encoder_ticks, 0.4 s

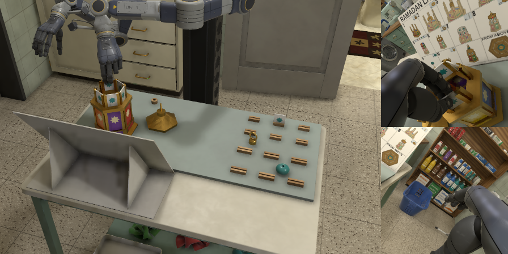R joints 96 32 -44 113 66 -79 -29, 421 -431 1004, 42 5 -90, 90 9 43, 96, tips 15 -12 123, 21 106 124, 4 106 125, -13 107 122, -28 104 102. L joints -21 98 -96 52 59 -103 103, 550 -109 1032, 7 7 -99, -82 -56 -10, 0, tips 15 -41 123, 24 -52 125, 6 -52 125, -10 -43 56, -22 -42 50. Torso joints 570. Base. Camera 1598 582 1813, -73 -27 -63, -35 94 1
3136,2410,1542,3332,2796,1145,1720,96,15,-12,123,21,106,124,4,106,125,-13,107,122,-28,104,102,1804,3160,953,2644,2715,881,3217,0,15,-41,123,24,-52,125,6,-52,125,-10,-43,56,-22,-42,50,570,0,0,2048

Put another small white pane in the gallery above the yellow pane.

3136,2410,1542,3333,2796,1145,1720,96,15,-12,123,21,106,124,4,106,125,-13,107,122,-28,104,102,1807,3149,952,2652,2709,885,3226,0,19,-75,104,20,-35,116,4,-32,112,-10,-43,56,-21,-42,51,570,0,0,2048
